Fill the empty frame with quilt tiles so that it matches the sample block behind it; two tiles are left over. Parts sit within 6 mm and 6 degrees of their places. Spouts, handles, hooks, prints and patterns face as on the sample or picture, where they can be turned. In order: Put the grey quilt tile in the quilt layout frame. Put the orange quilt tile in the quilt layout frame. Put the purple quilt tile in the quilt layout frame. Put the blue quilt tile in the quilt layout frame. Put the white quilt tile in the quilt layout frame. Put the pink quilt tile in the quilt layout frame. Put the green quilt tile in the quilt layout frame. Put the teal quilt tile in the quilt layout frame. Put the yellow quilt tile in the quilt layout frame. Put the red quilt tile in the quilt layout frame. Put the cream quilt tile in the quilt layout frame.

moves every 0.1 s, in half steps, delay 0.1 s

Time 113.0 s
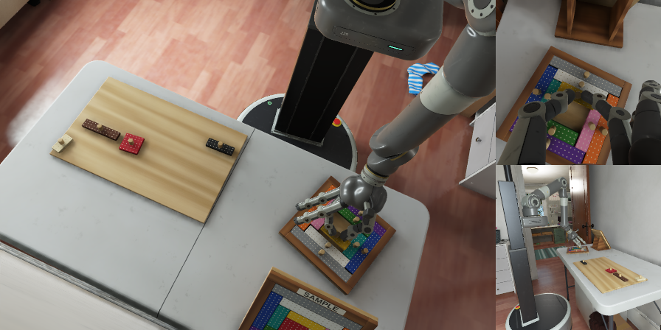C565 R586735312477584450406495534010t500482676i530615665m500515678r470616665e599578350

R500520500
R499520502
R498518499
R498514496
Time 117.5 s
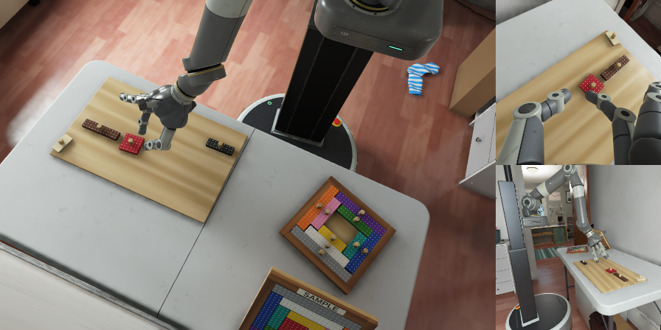C565 R454727373445581480459495591025t500475676i530622659m500523678r470625657e522576385

R454538521499506502500e472544501
R478534509e482536494
R496522502e492522494
R502512501e499514492
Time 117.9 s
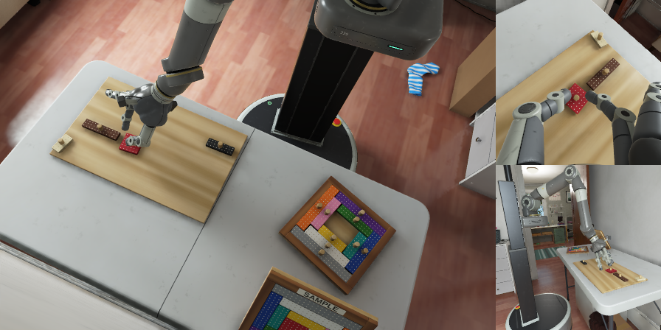C565 R443734378444581482463495593025t500475676i530622659m500523678r470625657e515585387

R501506498e501506496
Re499500502
R500500500500502500500
hold
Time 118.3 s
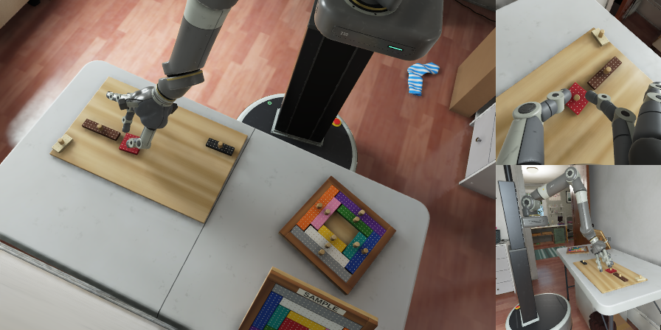C565 R443736378444581482463495593025t500475676i530622659m500523678r470625657e514587386

hold
R504510501
R506518502
R503520500
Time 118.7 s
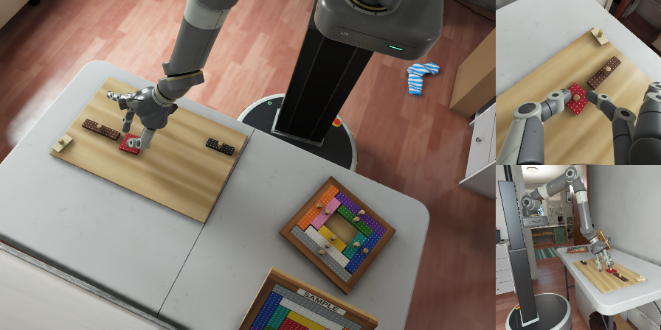C565 R443737378444581483464495593025t500475676i530622659m500523678r470625657e514587386

R500520500
R502516501
R502514501t500504500i500503497m500495500
R500508500t500505500m500494500
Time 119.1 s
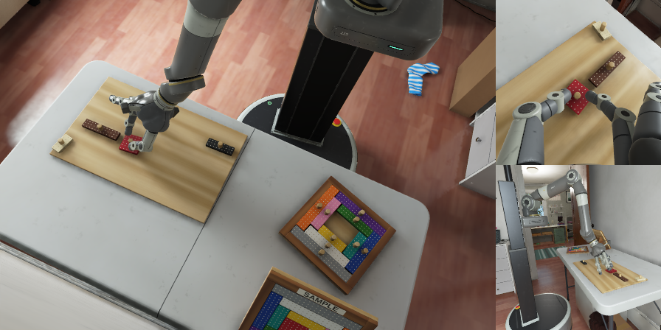C565 R443741378444581483464495593025t500475676i530622659m500523678r470625657e513591385

R498506499t500505500m500494500
Rt500505500i500503497m500494500
Rt500505500m500494500
Rt500505500m500494499
